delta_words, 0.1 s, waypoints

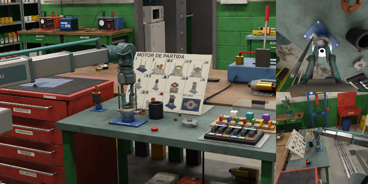R -63 501 1992, 0 100 0, 93 0 36, 21. Base. Camera 1480, -1 22 97, 100 3 0

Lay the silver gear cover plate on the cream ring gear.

R down 7 open 9 B500500500
